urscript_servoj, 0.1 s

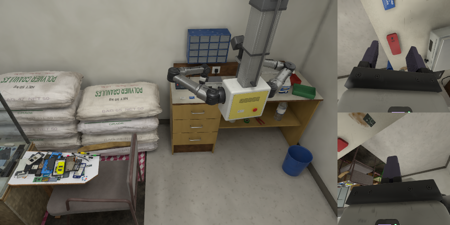R joints 94 57 -81 130 115 -94 103, 345 -208 1027, -24 12 -96, -46 -89 0, 0. L joints 99 44 -100 122 90 -86 -46, 441 171 957, 6 6 -100, 83 -56 1, 64. Torso joints 266. Base. Camera -1248 805 2156, 74 -14 -66, -19 -98 0
servoj([1.6384, 0.9911, -1.4149, 2.2743, 2.0035, -1.6486, 1.8007]) # right
rq_move(255) # right
servoj([1.7328, 0.7596, -1.7491, 2.1251, 1.5667, -1.4994, -0.8030]) # left
rq_move(82) # left
set_torso([0.266])
set_base([0.000, 0.000, 0.0000])

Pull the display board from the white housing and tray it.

servoj([1.5601, 0.9099, -1.4556, 2.2566, 1.9023, -1.6184, 1.7195]) # right
rq_move(146) # right
set_base([0.000, 0.000, 0.0002])
